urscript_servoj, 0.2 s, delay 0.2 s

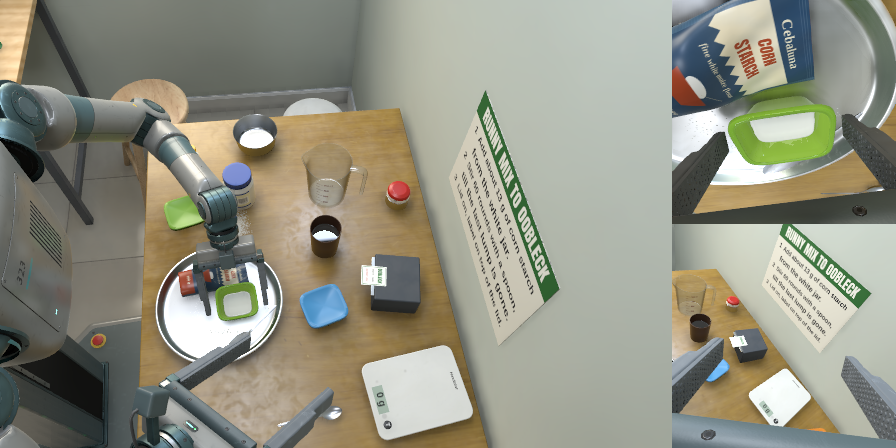R joints 52 63 1 144 -89 86 17, 474 -269 539, 71 50 -50, 67 -70 24, 128. L joints 24 38 -56 125 -125 71 -24, 396 41 30, 2 -56 -83, 100 2 0, 123. Torso joints 748. Base. Camera 470 -450 1237, 14 48 -87, 98 -19 6
servoj([0.9115, 1.1014, 0.0150, 2.5124, -1.5583, 1.5091, 0.2927]) # right
rq_move(0) # right
servoj([0.4232, 0.6615, -0.9823, 2.1782, -2.1805, 1.2388, -0.4196]) # left
rq_move(10) # left
set_torso([0.748])
set_base([0.000, 0.000, 0.0000])

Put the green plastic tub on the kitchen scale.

servoj([0.4212, 0.6637, -0.9796, 2.1756, -2.1716, 1.2312, -0.4250]) # left
rq_move(70) # left
set_base([0.000, 0.000, -0.0001])
